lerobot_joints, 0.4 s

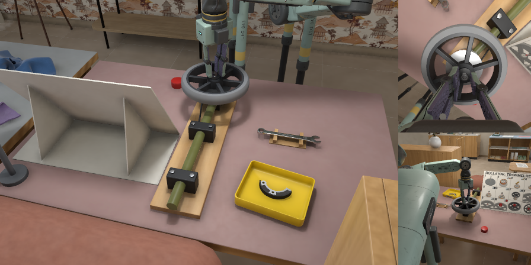R joints -16 113 75 105 63 97 63, 556 -299 948, 0 0 -100, 39 -92 0, 22. Torso joints 565. Base. Camera 1403 -389 1459, -75 4 -66, 7 100 -3
{"j1.pos": -16.0, "j2.pos": 113.2, "j3.pos": 75.2, "j4.pos": 105.3, "j5.pos": 63.4, "j6.pos": 97.2, "j7.pos": 62.9, "grip.pos": 18, "t1.pos": 564.8, "forward.pos": 0.0, "left.pos": 0.0, "turn_left.pos": 0.0}

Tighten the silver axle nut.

{"j1.pos": -16.1, "j2.pos": 113.3, "j3.pos": 75.3, "j4.pos": 105.1, "j5.pos": 63.3, "j6.pos": 97.0, "j7.pos": 11.6, "grip.pos": 18, "t1.pos": 565.5, "forward.pos": -0.1, "left.pos": 0.0, "turn_left.pos": 0.0}
